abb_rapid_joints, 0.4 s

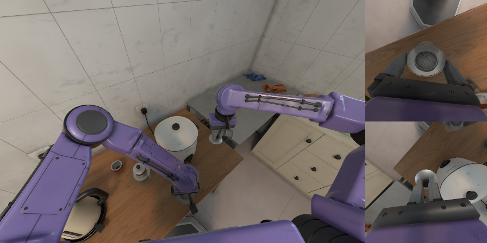R joints 123 54 62 118 -44 -98 87, 440 -200 1063, 0 0 -100, 0 100 0, 16. L joints 107 -7 50 112 -75 -53 127, 283 -41 841, 0 0 -100, 0 100 0, 93. Torso joints 807. Base. Camera 129 -10 1521, 67 -8 -74, -12 -99 0
T_ROB_R: MoveAbsJ [122.7,54.0,62.2,117.6,-43.8,-97.7,87.4], vmax, fine, tool0;
T_ROB_R: g_MoveTo 16.1;
T_ROB_L: MoveAbsJ [106.5,-7.0,49.7,112.5,-75.0,-52.9,126.9], vmax, fine, tool0;
T_ROB_L: g_MoveTo 93.0;
Set_torso [806.8];
Set_base [0.0,0.0,0.0];

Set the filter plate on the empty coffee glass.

T_ROB_R: g_MoveTo 9.3;
T_ROB_L: MoveAbsJ [108.2,-6.2,50.9,113.7,-73.3,-53.6,126.6], vmax, fine, tool0;
T_ROB_L: g_MoveTo 94.0;
Set_base [0.1,0.0,0.0];
